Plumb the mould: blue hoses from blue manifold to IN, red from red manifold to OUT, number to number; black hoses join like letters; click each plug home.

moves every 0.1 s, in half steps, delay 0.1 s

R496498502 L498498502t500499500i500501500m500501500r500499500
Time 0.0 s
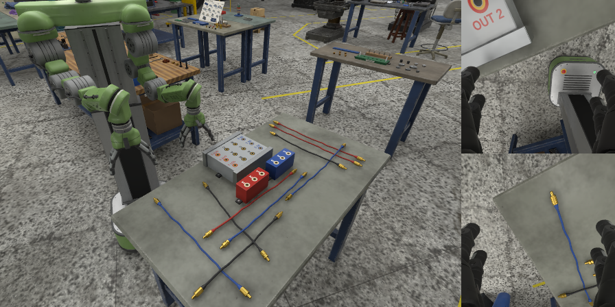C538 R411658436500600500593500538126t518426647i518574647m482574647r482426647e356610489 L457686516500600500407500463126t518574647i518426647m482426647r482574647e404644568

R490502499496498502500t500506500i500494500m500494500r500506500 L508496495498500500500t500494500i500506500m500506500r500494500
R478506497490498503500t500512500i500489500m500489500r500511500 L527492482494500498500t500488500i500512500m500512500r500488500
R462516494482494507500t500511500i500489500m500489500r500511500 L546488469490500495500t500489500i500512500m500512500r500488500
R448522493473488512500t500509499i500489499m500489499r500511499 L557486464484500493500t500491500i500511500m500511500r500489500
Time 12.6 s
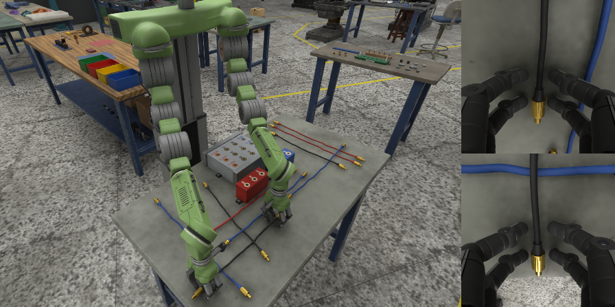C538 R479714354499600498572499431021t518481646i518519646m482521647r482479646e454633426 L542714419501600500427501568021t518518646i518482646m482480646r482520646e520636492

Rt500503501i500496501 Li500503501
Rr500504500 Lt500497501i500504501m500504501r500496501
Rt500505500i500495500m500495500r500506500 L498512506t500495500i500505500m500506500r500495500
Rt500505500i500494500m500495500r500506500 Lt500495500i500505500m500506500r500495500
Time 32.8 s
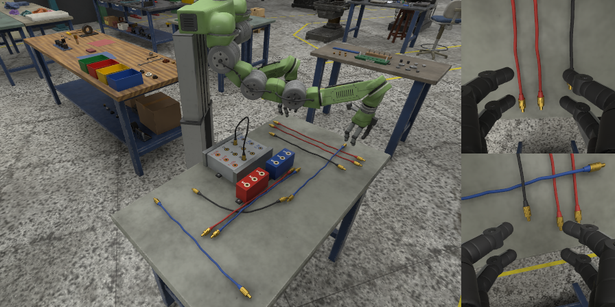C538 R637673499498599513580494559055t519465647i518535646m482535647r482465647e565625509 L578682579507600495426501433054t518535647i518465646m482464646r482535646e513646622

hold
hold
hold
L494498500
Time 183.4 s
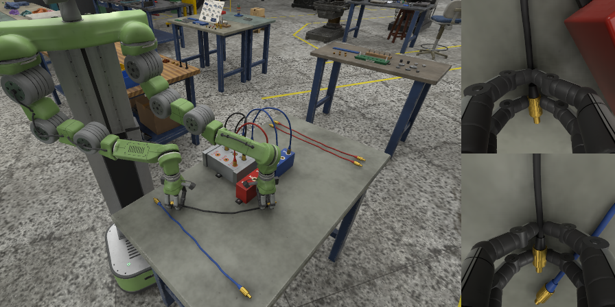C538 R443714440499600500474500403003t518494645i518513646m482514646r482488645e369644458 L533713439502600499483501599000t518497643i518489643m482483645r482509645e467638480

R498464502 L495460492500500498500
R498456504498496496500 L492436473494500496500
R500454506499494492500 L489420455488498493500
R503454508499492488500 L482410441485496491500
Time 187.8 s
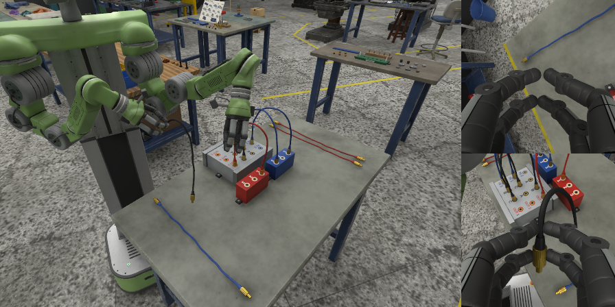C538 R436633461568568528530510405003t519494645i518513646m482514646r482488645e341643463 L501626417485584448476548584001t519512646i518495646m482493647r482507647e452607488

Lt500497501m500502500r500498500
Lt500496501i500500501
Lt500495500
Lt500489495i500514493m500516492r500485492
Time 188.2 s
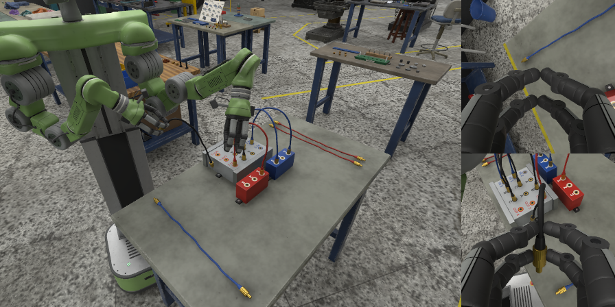C538 R436633461567568528530509405003t519494645i518513647m482514646r482488645e341643463 L501626417485584448476548584000t519509647i518494647m482493647r482507647e452607488

Lt500472482i500539471m500540471r500461471
Lt500465473i500547457m500548457r500453457
Lt500472480i500540468m500540467r500460468
Lt500479486i500532477m500532476r500468477
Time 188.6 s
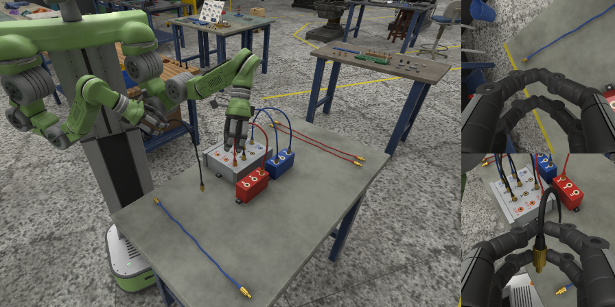C538 R436633461567568528530509405003t519494645i518513647m482514646r482488645e341643463 L501626417485584448476548584000t519505645i518496646m482496646r482505646e452607488

Lt499486491i500524485m500524484r500476485
Lt500493496i500515492m500514492r500485492
Lt500500499i500504498m500504498r500496498
Lt500501499i500501499m500502498r500499498
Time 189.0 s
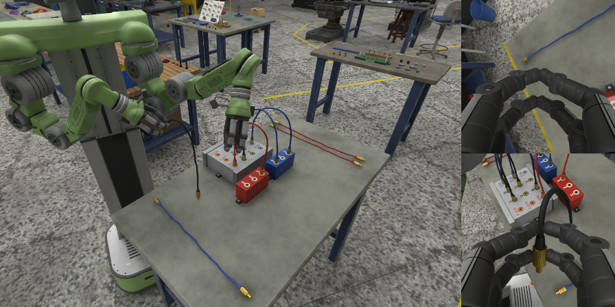C538 R436633461568568528530510405003t519495645i518513647m482514646r482488645e341643463 L501626417485584448476548584000t519507646i518496646m482494646r482505646e452607488

Lr500499498
Li500501499
hold
Lr500497499
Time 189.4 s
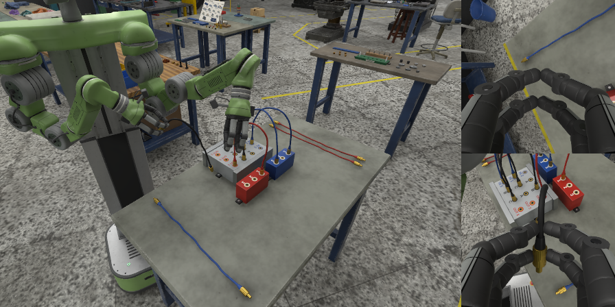C538 R436633461567568528530509405003t519495645i518513647m482514646r482488645e341643463 L501626417485584448476548584000t519509645i518495646m482494645r482507645e452607488

Lt500503501i500497501m500497501r500503501
Lt500502501
Lt500502501r500503501
Lt500500501i500499501m500500501r500501501
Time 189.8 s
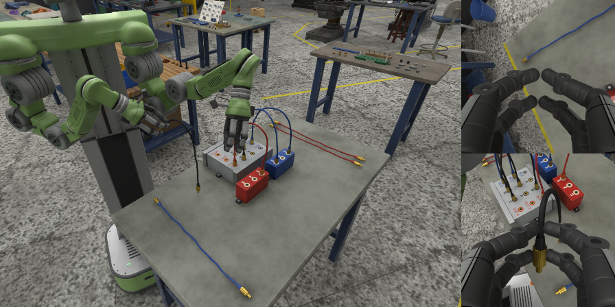C538 R436633461567568528530509405003t519495645i518513647m482514646r482488645e341643463 L501626417485584448476548584002t519511646i518493646m482492646r482509646e452607488

Lt500499501i500501501
Lt500498500i500499500m500502500r500501500
Lt500497500m500503500r500503500
Lt500496500r500502500
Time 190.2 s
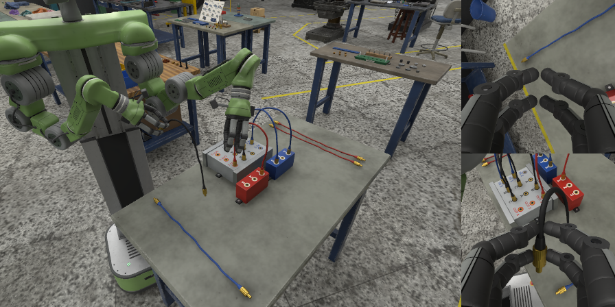C538 R436633461567568528530510405003t519495645i518513647m482514646r482488645e341643463 L501626417485584448476548584001t519509646i518492647m482493647r482510646e452607488

Rt500542464 Lt500496500m500502500
Lt500496498i500507497m500507497r500493497
Lt500479486i500533479m500532478r500467480
Lt500465472i500549455m500547455r500451458
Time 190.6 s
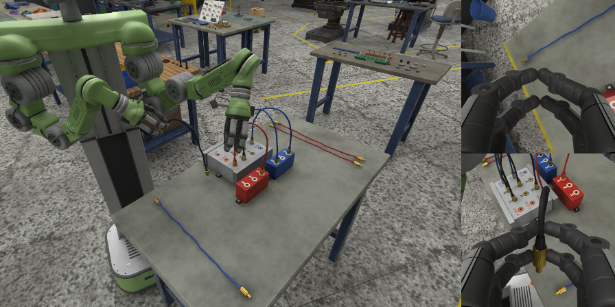C538 R436633461567568528530509405003t519495645i518513647m482514646r482488645e341643463 L501626417485584448476548584000t519505645i518494645m482497645r482508645e452607488

Lt500468475i500545459m500543459r500456462
Lt500474482i500538470m500536470r500463472
Lt500481487i500531478m500529478r500471480
Lt500487492i500523486m500521486r500479488
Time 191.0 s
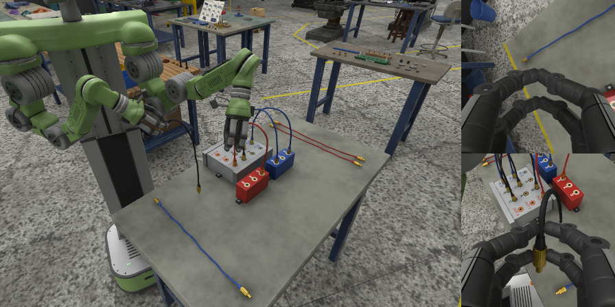C538 R436633461567568528530509405003t519495645i518513647m482514646r482488645e341643463 L501626417485584448476548584000t519504644i518495645m482498644r482507644e452607488

Lt500494495i500514492m500512492r500488493
Lt500501499i500503498m500502498r500499498
Lt500503500i500498500m500498500r500503500
Ri500441441
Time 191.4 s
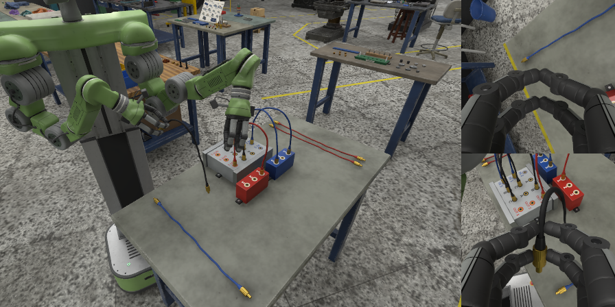C538 R436633461567568528530510405003t519495645i518514647m482515646r482488645e341643463 L501626417485584448476548584000t519508644i518495645m482496644r482508644e452607488

hold
Lt500487493i500518489m500518489r500482490
Lt500471480i500539468m500538468r500461470
Lt500463467i500547448m500546447r500453450
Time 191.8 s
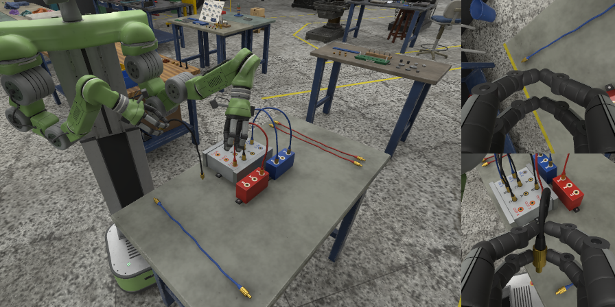C538 R436633461567568528530509405003t519495645i518514647m482515646r482488645e341643463 L501626417485584448476548584000t519507643i518496643m482497643r482508643e452607488

Lt500469474i500542459m500541459r500458461
Lt499475480i500536469m500535469r500465471
Lt499481487i500529478m500528478r500472480
Lt499487491i500522485m500521485r500479487
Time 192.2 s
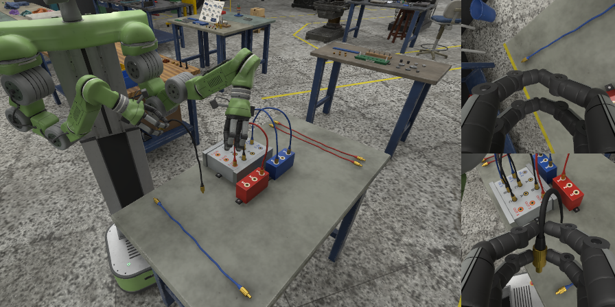C538 R436633461567568528530509405003t519495645i518514647m482515646r482488645e341643463 L501626417485584448476548584000t518505642i518496642m482498642r482507642e452607488

Lt500493495i500513492m500512492r500488493
Lt500500499i500504498m500504498r500497498
Lt500505502i500494503m500495503r500506503
Li500494504m500495503
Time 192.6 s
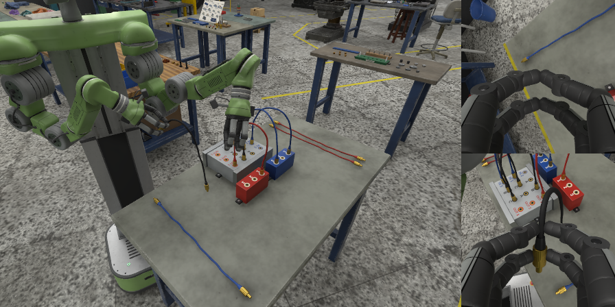C538 R436633461567568528530509405003t519495645i518514647m482515646r482489645e341643463 L501626417485584448476548584000t518509642i518495643m482496642r482509642e452607488

hold
Lt500489495i500515492m500515491r500484492
Lt500471482i500539469m500538470r500461472
Lt500461468i500549445m500548447r500451449
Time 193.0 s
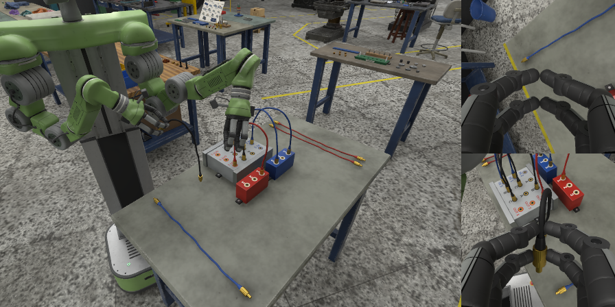C538 R436633461567568528530509405003t519495645i518514647m482515646r482489645e341643463 L501626417485584448476548584000t518507642i518496643m482497642r482508642e452607488

Lt500467474i500544455m500543457r500456458
Lt500473479i500539464m500537466r500462467
Lt500479485i500533473m500531475r500468476
Lt500485490i500526481m500524482r500475483
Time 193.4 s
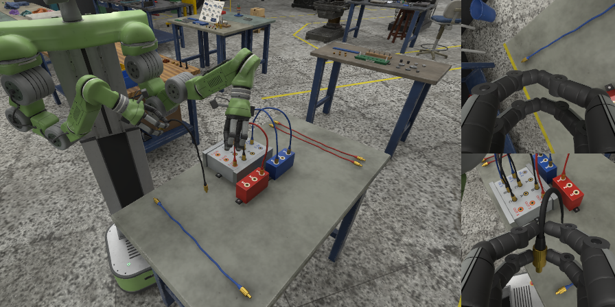C538 R436633461567568528530509405003t519495645i518514647m482515646r482489645e341643463 L501626417485584448476548584000t518504641i518496643m482498641r482507641e452607488

Lt500491495i500519489m500516490r500483490
Lt500498498i500510495m500508496r500491496
Lt500503502i500501501m500499501r500500501
Lt500506503i500495503m500494503r500505503
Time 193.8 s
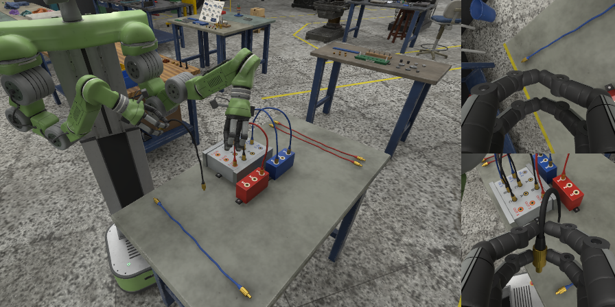C538 R436633461567568528530509405003t519495645i518514647m482515646r482489645e341643463 L501626417485584448476548584000t518507641i518496643m482497641r482508642e452607488

hold
Lt500501500i500499500m500499500r500501500
Lt500480488i500527481m500527482r500473482
Lt500465474i500545457m500545459r500454460
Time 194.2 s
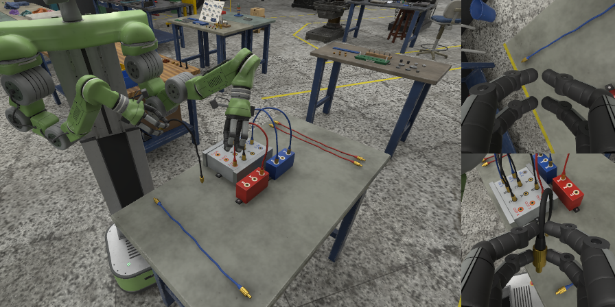C538 R436633461567568528530509405003t519495645i518514647m482515646r482489645e341643463 L501626417485584448476548584002t518510643i518493645m482494643r482511644e452607488

Lt500464470i500545450m500545451r500454453
Lt500471477i500540462m500539462r500460464
Lt500477483i500534471m500533472r500465473
Lt500483488i500528479m500526480r500472480
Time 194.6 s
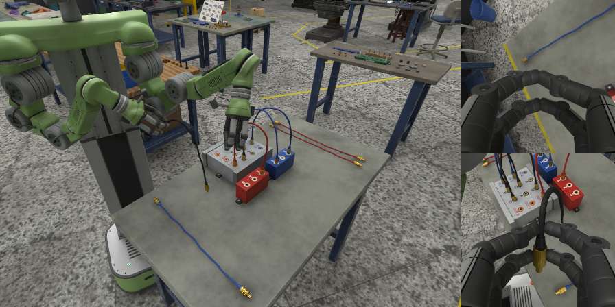C538 R436633461567568528530509405003t518495644i518514647m482515646r482489645e341643463 L501626417485584448476548584000t518505640i518496642m482499640r482507641e452607488

Lt500489492i500521486m500519486r500479487
Lt500494497i500513493m500511493r500487494
Lt500499500i500504499m500503499r500496499
Lt500505503i500495504m500495504r500505503
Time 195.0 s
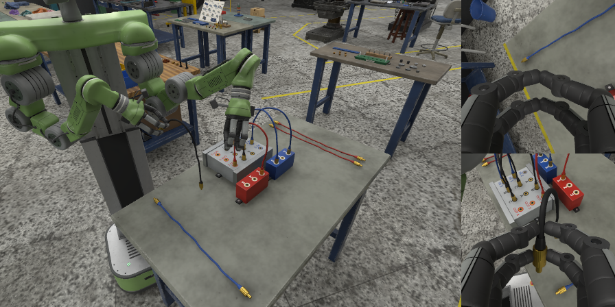C538 R436633461567568528530509405002t518495644i518514647m482515646r482489645e341643463 L501626417485584448476548584000t518507641i518496642m482497641r482508642e452607488

Li500495504m500495504
Lr500504502
Lt500493498i500510495m500510495r500490496
Lt500474485i500535473m500535474r500465476
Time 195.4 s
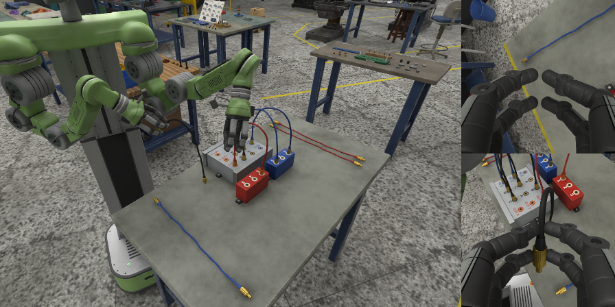C538 R436633461567568528530509405002t518495644i518514647m482515646r482489645e341643463 L501626417485584448476548584001t518510643i518493645m482494644r482511644e452607488

Lt501462471i500548450m500547451r500452454
Lt501466473i500544454m500543455r500456457
Lt500472479i500539464m500538465r500462467
Lt500479484i500533472m500531474r500468476
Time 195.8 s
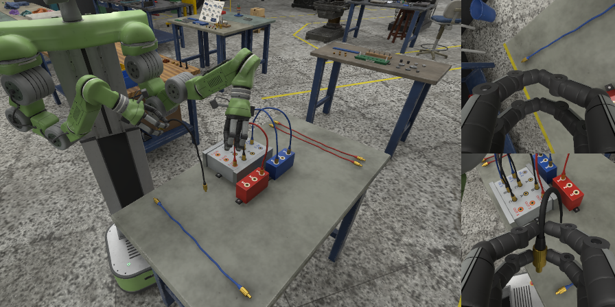C538 R436633461567568528530509405002t518495644i518514647m482515646r482489645e341643463 L501626417485584448476548584000t519504641i518496643m482498641r482507641e452607488

Lt500485490i500526481m500524482r500475484
Lt500491494i500518488m500517489r500483490
Lt500497498i500510495m500508495r500492496
Lt500503501i500500501m500500501r500501501
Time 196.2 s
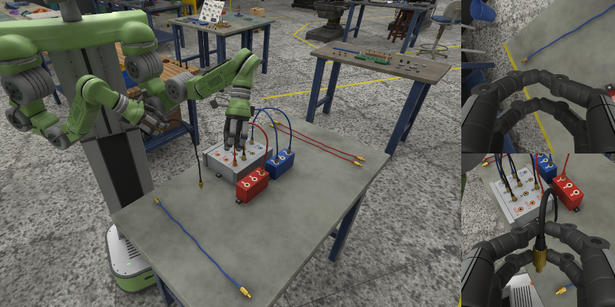C538 R436633461567568528530509405002t518495644i518514647m482515646r482489645e341643463 L501626417485584448476548584000t518506641i518496643m482497641r482507642e452607488

Lt500506503i500495503m500495503r500506503
Lm500495503r500505503
hold
Lt500481490i500525484m500525484r500475485
